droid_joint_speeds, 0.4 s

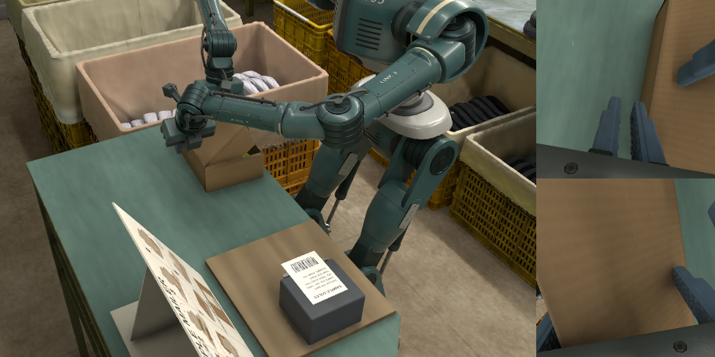R joints 89 40 -105 114 76 -65 -10, 424 -108 100, 15 15 -98, 99 -7 14, 95. L joints 76 11 -85 65 98 -63 -47, 535 -64 108, -3 -50 -86, -100 7 0, 12. Torso joints 414. Base. Camera 972 1055 966, -40 -67 -62, -87 50 2

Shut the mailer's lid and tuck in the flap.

[-0.02, -0.03, 0.02, -0.10, 0.15, -0.03, -0.13, 0.17, 0.10, 0.48, -0.09, 1.08, -0.18, 0.10, 0.68, 1.00, 0.000, 0.000, 0.000, 0.000]
